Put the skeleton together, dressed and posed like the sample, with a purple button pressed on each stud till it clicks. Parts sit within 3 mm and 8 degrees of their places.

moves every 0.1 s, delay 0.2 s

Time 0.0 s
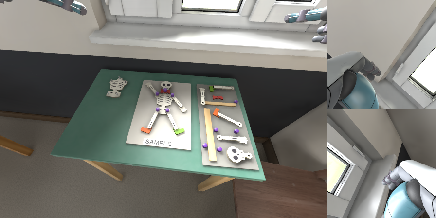C554 R602543350474549583594531512119t521486652i530630654m506630655e672542231 L442528352562550560570499428119t521513652i530370654m506370654e350578264

hold
B496501502
B484505507
B468510515
B454514522
B445517526
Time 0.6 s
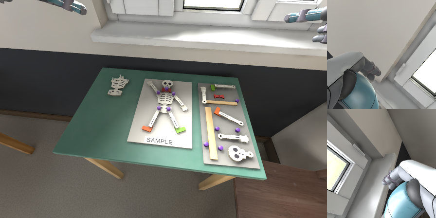C554 R602543350473549583594532512119t521486652i530630654m506630655e672541230 L442528351562551560570499428119t521513652i530370654m506370654e350578264

B442518527
B445517526
B454514522
B468510515
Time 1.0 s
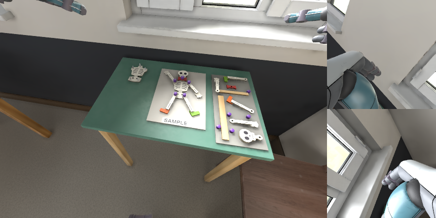C554 R602542350474549583594531512119t521486652i530630654m506630655e673542233 L442528352562550560570499428119t521513652i530370654m506370654e352578268

B484505508
hold
hold
hold
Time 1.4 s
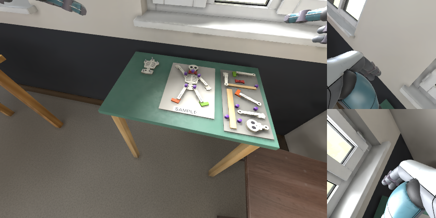C554 R602542350474549583594531512119t521486652i530630654m506630655e672542232 L442527352562550560570499428119t521514652i530370654m506370654e350579265

hold
hold
hold
hold
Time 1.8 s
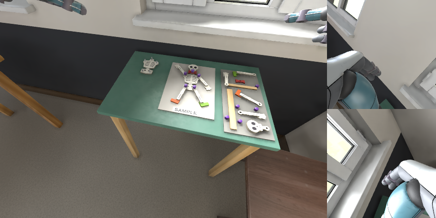C554 R602543350474549583594531512119t521486652i530630654m506630655e672542231 L442528352562550560570499428119t521514652i530370654m506370654e350578264

hold
hold
hold
hold
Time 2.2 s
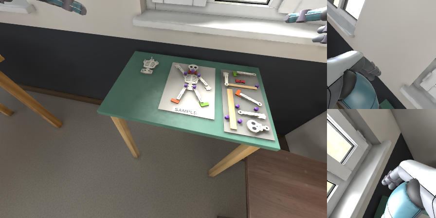C554 R602543350473549583594531512119t521486652i530630654m506630655e671542231 L442528352562550560570499428119t521514652i530370654m506370654e350578264

Li498500500m500515500
Li495500500m500548488
Li493500499m502569459
Li494500499m503558442
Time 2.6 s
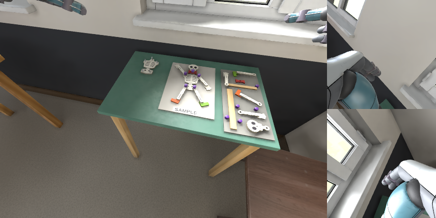C554 R602543350474549583594531512119t521486652i530630654m506630655e672542231 L442528352562550560570499428119t521514652i529370654m506378655e350578264

Lm503529452
hold
Lm500501493
Lm500500498
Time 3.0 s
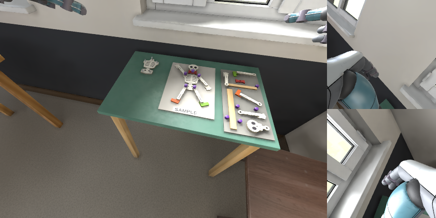C554 R602543350474549583594531512119t521486652i530630654m506630655e672542231 L442528352562550560570499428085t521514652i522371653m509445597e350578264

hold
Lm500500499
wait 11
L501500500
L503500501500502502500
L508501502501504504500e500496503
L512501503501505505500e499493505
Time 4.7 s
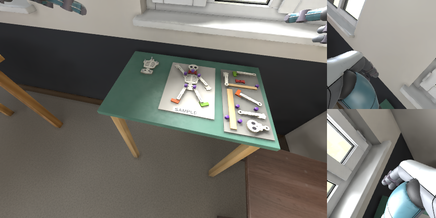C554 R602543350474549583594531512119t521486652i530630654m506630655e672542231 L442528352562550560570499428085t521514652i522371653m509446593e350578264

L517502504501507507500e499490507
L520502505501509509500e499488508
L523503506502512511500e500486509
L526505506503513513500e499484510
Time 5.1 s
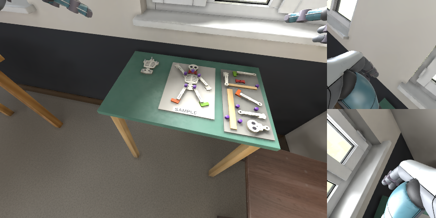C554 R602542350474549583594531512119t521486652i530630654m506630655e672542231 L446528352562554556565505424085t521514652i522371653m509446593e350576266

L527506506503514514500e498482510
L528507506504514515500e498479510
L527509506504515516500e498478509
L526511505504516517500e499477509
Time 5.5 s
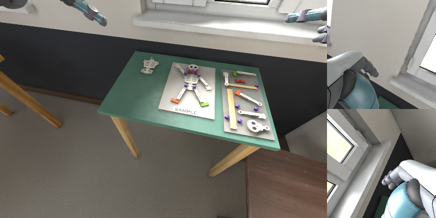C554 R602543350474549583594531512119t521486652i530630654m506630655e672542231 L456530354561564548549517415085t521514652i522371653m509446593e350569270

L524511505504516517500e498476508
L522513505505515517500e497475506
L519514505505515516500e497476504
L516514505504514516500e498477505
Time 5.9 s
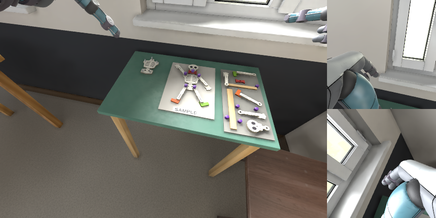C554 R602543350474549583594531511119t521486652i530630654m506630655e672542231 L467535356553575540525531408085t521514652i522371653m509446593e349561275

L512514505504513515500e497478503
L510514505504512514500e497478502
L507513505504511512500e497480500
L505512504504510511500e497483499
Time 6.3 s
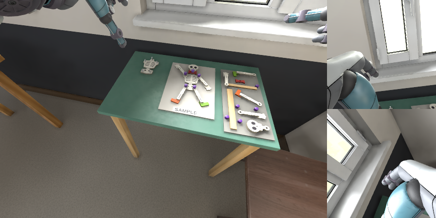C554 R602543350474549583594531512119t521486652i530630654m506630655e672542231 L473541358542583535499539408085t521514652i522371653m509446593e349551277

L503511504503508510500e498486500
L502509503503507508500e497487498
L501507503502505506500e498489499
L500505502501504505500e498492499
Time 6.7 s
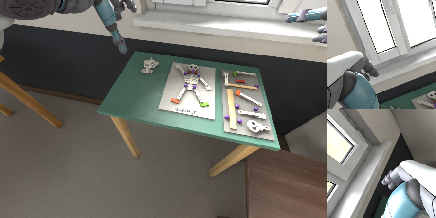C554 R602542350474549583594531512119t521486652i530630654m506630655e672542231 L475546360533588535480542412085t521514652i522371653m509446593e348544277

L500503501
L499501501501501501500
hold
hold
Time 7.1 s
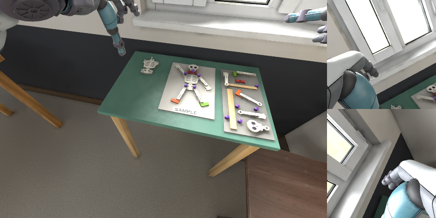C554 R602543350474549583594531512119t521486652i530630654m506630655e672542231 L475549361529589535472543414085t521514652i522371653m509446593e347541277

hold
hold
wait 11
L501508506498506501500t500499500i499509502
L501517513497512503500t500495501i499512502
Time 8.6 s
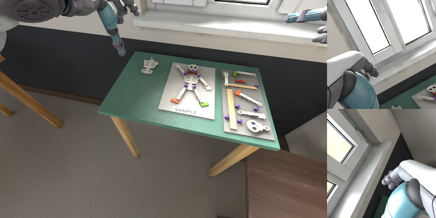C554 R602543350474549583594531512119t521486652i530630654m506630655e672542231 L475549361529589535472543414085t521514652i522371653m509446593e347541277

L501525520496517504500t500492501i500514501
L501526521496518504500t500490501i500512500
L502527522496519504500t500490500i500511500
L502527521496519504500t500489500i500510499
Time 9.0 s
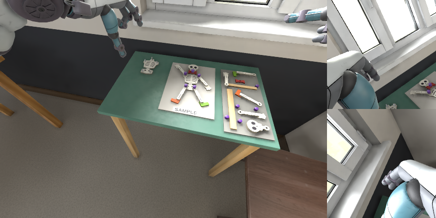C554 R602543350474549583594531512119t521486652i530630654m506630655e672542231 L475556366530592527456538419072t522508653i521385654m509446593e348542277

L503528521497519505500t499489500i500511493e511502516
L503527521497519505500t500489500i502511487e514504519
L503527521498520506500t500490497i501505491
L503528521498520506500t501489491i501503492
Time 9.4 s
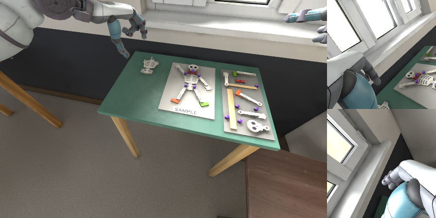C554 R602543350474549583594531512119t521486652i530630654m506630655e672542231 L476565373529594515436531430054t522496653i522397653m509446593e351544282

L503528520498519506500t502490489i500500499
L503528520499519507500t501496500i501504498m500500498
L503528520500519507500t499503504i500500499m500500501
L504527520500519507500t500500496i500500498m500500501
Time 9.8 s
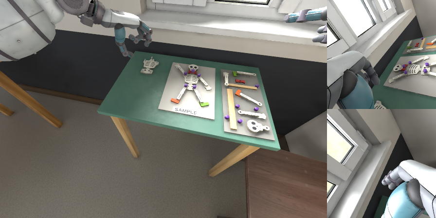C554 R602543350474549583594531511119t521486652i530630654m506630655e672542231 L477578381524597504415522452036t523481644i523404641m509446593e359548291

L504528520500519507500t500498495i500499500m500500501e531507527
L504527520500519507500t500495496i500503500m500500498
L503527519501519507500t500499496i500500499m500500499
L504528518501519507500t499500499i500501499
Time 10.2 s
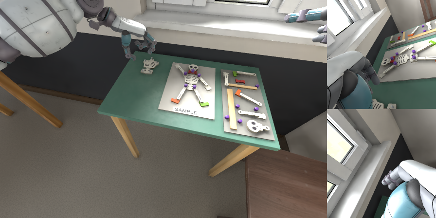C554 R602543350474549583594531511119t521486652i530630654m506630655e671542231 L478589389515599499404514476035t523481643i523405640m509446593e370553302

L504528519502519507500t500498499i500502499m500500499
L504527519502519506500t500500498i500499501m500500501
L503525517503518506500t501500497e534500520
L503521514503515505500i500498500
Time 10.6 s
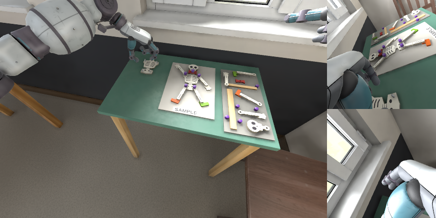C554 R602543350474549583594531511119t521486652i530630654m506630655e672542231 L480600397506600498400506503032t523479642i524407639m509446592e384556311

L502512509502509504500
Lt500500499
hold
hold
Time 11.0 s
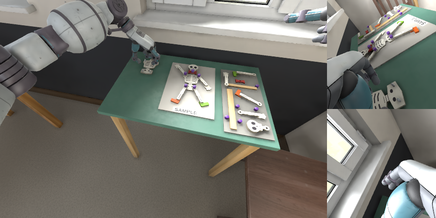C554 R602543350474549583594531511119t521486652i530630654m506630655e671542231 L480607402500600500402500521034t523479639i524405640m509446593e396557318

L504508500500500500500
L507515501500501500500
L507519501
L502515501t500499499
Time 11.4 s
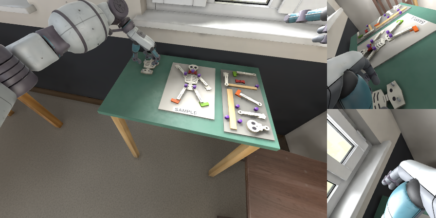C554 R602543350474549583594531512119t521486652i530630654m506630655e672542231 L481609402500600500402500521033t523479638i524405640m509446593e397557318

L500512500t500499498i500501499
L499509500t500499497i500502497
L500507500t500499500i500501500
L500505500t500497500i500503500m500500498
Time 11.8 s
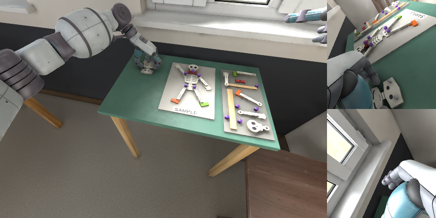C554 R602543350474549583594531512119t521486652i530630654m506630655e672542231 L482614402500600500402500521032t523478637i524406639m509446593e399560318

L500503500t501498497i501502497m500499500
L500503500t501496496i501503497m500500501
Lt501497497m500500501
Lt500497499i500504499
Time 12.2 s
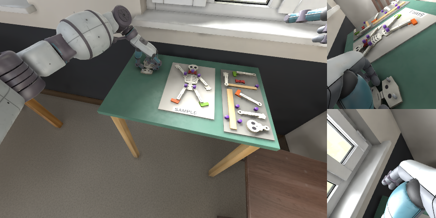C554 R602543350474549583594531512119t521486652i530630654m506630655e671542231 L482616403500600500402500521028t524476635i524409636m509445592e399561318

Li500505500
Lt500497500
Lt500496500i500505500
Lt500496500i500505500
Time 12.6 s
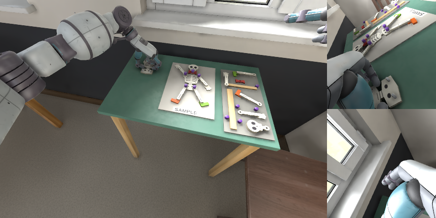C554 R602543350474549583594531512119t521486652i530630654m506630655e671542231 L482616402500600500402500521023t524472633i525413635m509446593e399561318

Lt500497500i500505500
L499500498500501500500t500497500i501505500
L499500496500504500500t500497500i501505500
L498500492500507500500t500497500i501505500
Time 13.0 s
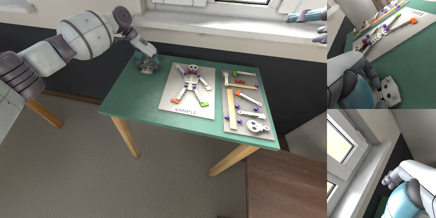C554 R602543350474549583594531512119t521486652i530630654m506630655e672542231 L482616402500600500402500521016t524468633i526419635m509446593e399561318

L498500488499510500500t500496500i500505500e499497500
L497501486499511500500t500496500i500505500
L497501486500512500500t500496500i500505500
L497501486500512500500t501495500i501506500
